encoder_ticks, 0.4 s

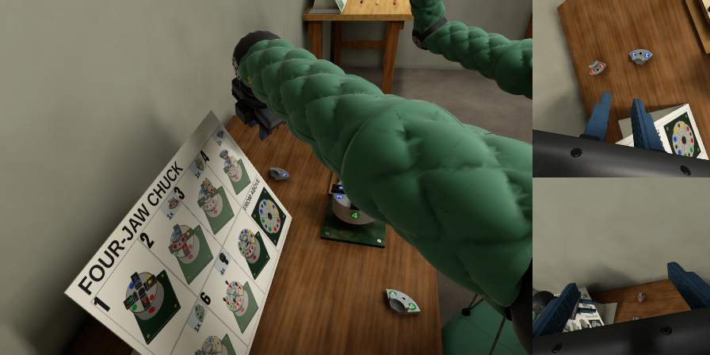R joints 56 76 3 131 -102 82 58, 552 -457 1308, 94 16 -30, 4 -93 -37, 110. L joints 116 25 -104 98 118 -54 106, 767 -126 1027, 11 -50 -86, -60 65 -46, 26. Torso joints 479. Camera 712 542 1416, 6 -79 -61, -100 -2 -8
2687,2916,2081,3533,886,2984,2702,110,3366,2332,870,3167,3387,1435,3258,26,479

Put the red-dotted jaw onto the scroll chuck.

2688,2915,2081,3534,887,2984,2703,110,3341,2174,886,2977,3385,1294,3059,26,479
